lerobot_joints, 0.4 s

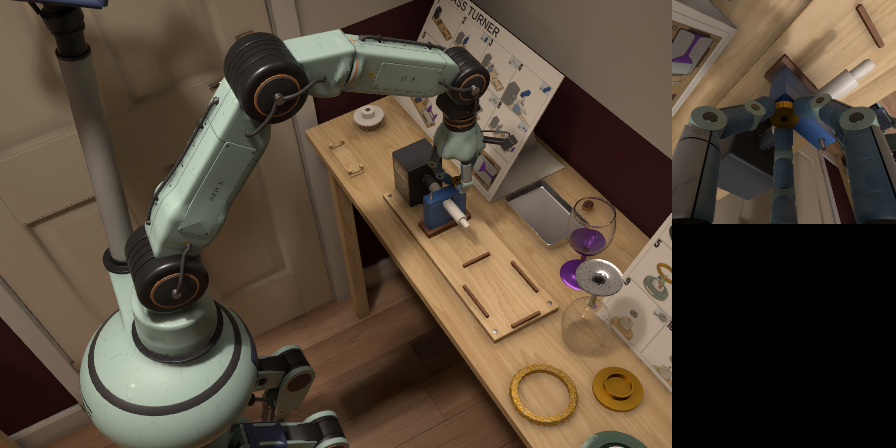R joints 1 24 84 1 62 162, 527 -6 125, 0 1 -100, -96 -29 0, 19, tips 0 -17 147, 15 9 146, -16 9 146. Torso joints 178. Base. Camera 30 -799 1101, 19 63 -75, 90 -42 -13
{"j1.pos": 0.9, "j2.pos": 23.9, "j3.pos": 84.0, "j4.pos": 0.8, "j5.pos": 61.5, "j6.pos": 162.1, "grip.pos": 13, "thumb_x.pos": 0.0, "thumb_y.pos": -16.8, "thumb_z.pos": 146.5, "index_x.pos": 15.0, "index_y.pos": 9.0, "index_z.pos": 146.0, "middle_x.pos": -15.9, "middle_y.pos": 8.6, "middle_z.pos": 146.1, "t1.pos": 177.8, "forward.pos": 0.0, "left.pos": 0.0, "turn_left.pos": 0.0}

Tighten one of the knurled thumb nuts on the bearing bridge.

{"j1.pos": 0.9, "j2.pos": 23.9, "j3.pos": 83.9, "j4.pos": 0.8, "j5.pos": 61.6, "j6.pos": 167.5, "grip.pos": 3, "thumb_x.pos": 0.0, "thumb_y.pos": -8.8, "thumb_z.pos": 142.5, "index_x.pos": 6.0, "index_y.pos": 4.0, "index_z.pos": 141.1, "middle_x.pos": -5.9, "middle_y.pos": 3.6, "middle_z.pos": 141.1, "t1.pos": 177.8, "forward.pos": 0.0, "left.pos": 0.2, "turn_left.pos": 0.0}
